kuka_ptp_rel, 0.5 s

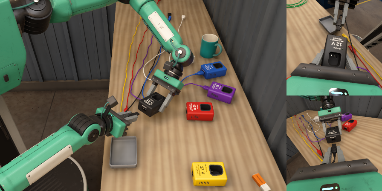R joints 67 1 -93 92 -117 24 4, 448 320 95, 0 89 -45, 100 0 -1, 18. L joints 54 87 -77 98 -44 66 -100, 448 443 66, 0 -74 -67, -100 0 0, 65. Torso joints 654. Camera 928 -131 795, -50 54 -68, 73 68 0

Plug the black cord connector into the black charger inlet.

R: GRIP(0.2)
L: PTP_REL {A1 -0.04, A2 -0.27, A3 0.18, A4 0.94, A5 -0.36, A6 -0.36, A7 0.52}
L: GRIP(54.5)
